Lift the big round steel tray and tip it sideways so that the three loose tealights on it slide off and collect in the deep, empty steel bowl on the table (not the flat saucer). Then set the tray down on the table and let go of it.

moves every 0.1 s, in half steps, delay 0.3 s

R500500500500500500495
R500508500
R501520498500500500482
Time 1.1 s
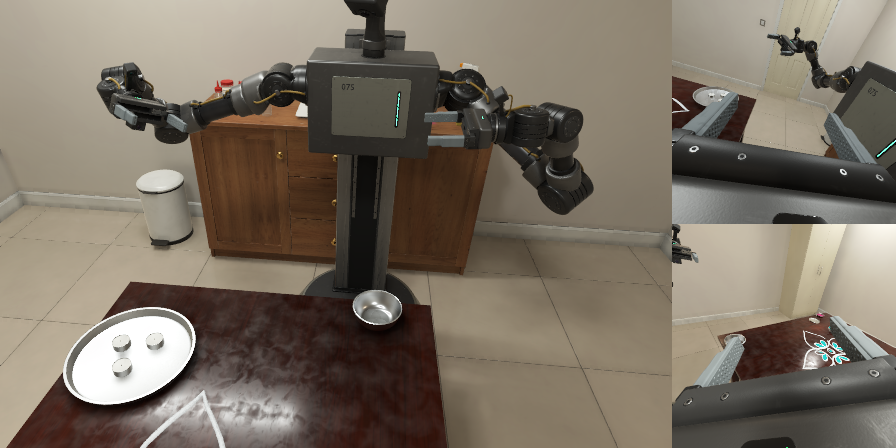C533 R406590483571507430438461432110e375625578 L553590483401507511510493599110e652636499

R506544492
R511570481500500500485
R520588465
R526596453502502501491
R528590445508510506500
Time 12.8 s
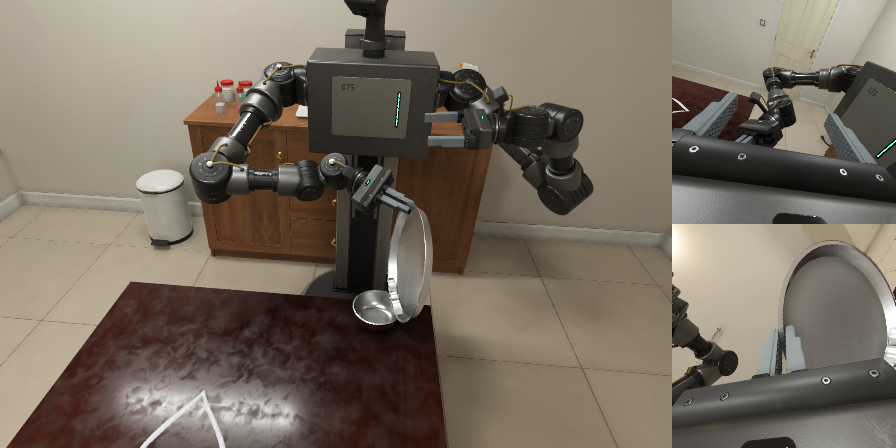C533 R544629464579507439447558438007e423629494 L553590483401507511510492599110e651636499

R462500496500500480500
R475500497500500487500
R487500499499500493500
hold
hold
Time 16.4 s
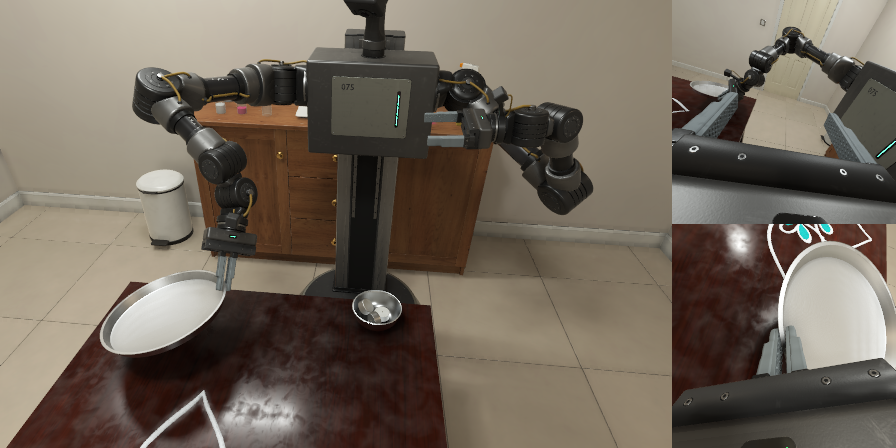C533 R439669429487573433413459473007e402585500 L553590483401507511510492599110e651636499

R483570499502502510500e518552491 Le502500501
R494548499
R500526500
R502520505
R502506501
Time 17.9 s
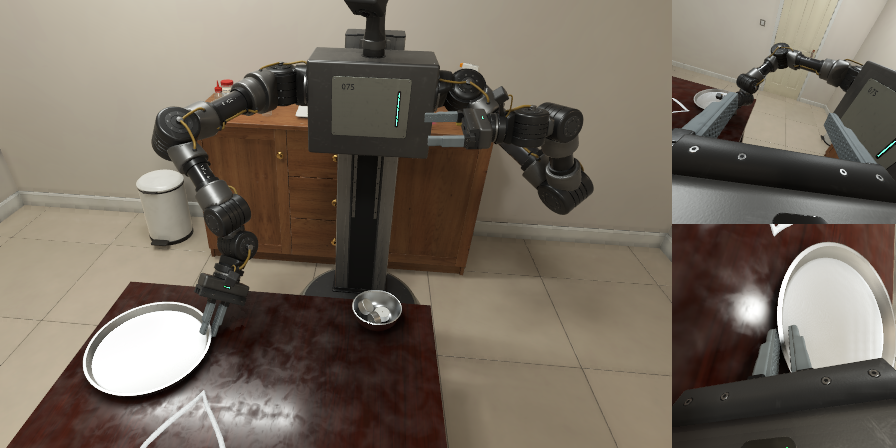C533 R430694426471573438421445472017e408600495 L553590483401507511510492599110e652636499

R527422513500500500540
R527402517500500500540
R524392520500500500540e504426500
R519396520502500501540
R514406517502500501530
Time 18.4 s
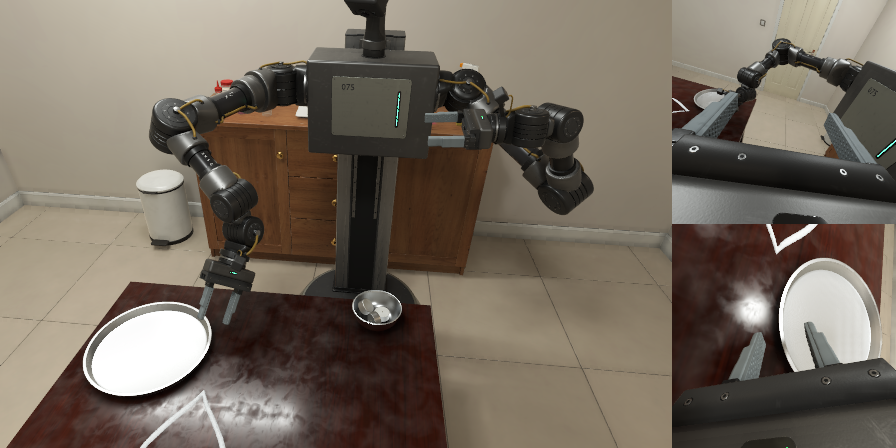C533 R436680429473573438421446472065e408592495 L553590483401507511510492599110e652636499

R509430513
R505452509
R500478504
hold
hold
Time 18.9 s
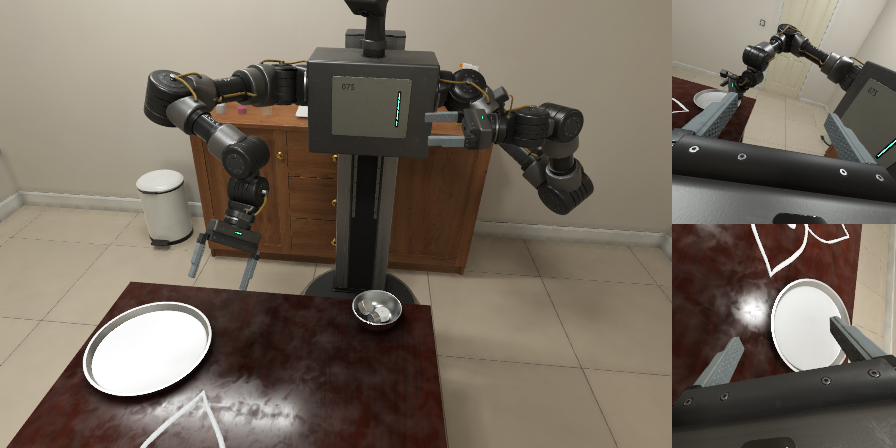C533 R439659433473574438421446471110e408578496 L553590483401507511510492599110e652636499

hold
hold
hold
hold
hold
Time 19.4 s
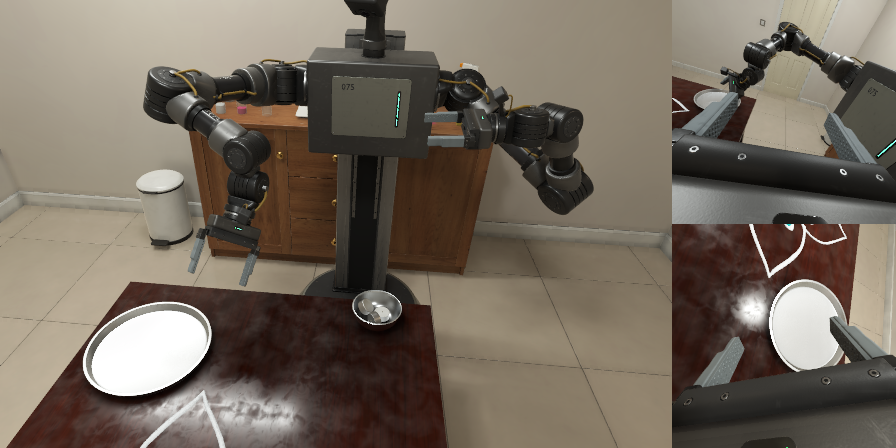C533 R439658433472574438421446471110e408577496 L553590483401507511510492599110e652636499

hold
hold
hold
hold
hold
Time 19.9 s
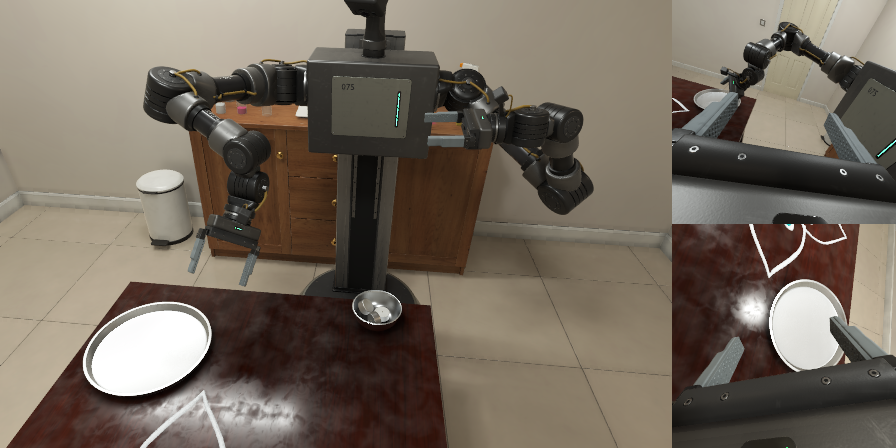C533 R439658433472574438421446471110e408577496 L553590483401507511510492599110e652635499

done
